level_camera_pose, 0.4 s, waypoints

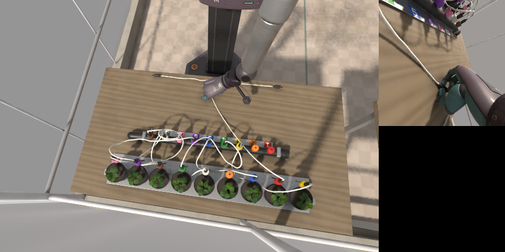R 32 911 455, -15 93 34, -91 0 -41, 0, tips 18 39 104, 19 59 107, 6 43 66, -10 41 59, -21 40 53. Base. Camera 909, -7 95 32, 100 7 0
R508728364485593534409500459000t500500500i500500500m500500500r500500500l500500500 B500500500

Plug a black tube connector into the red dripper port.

R509724364485593534409500459000t504523483i506474480m500501497r500501498l500501498
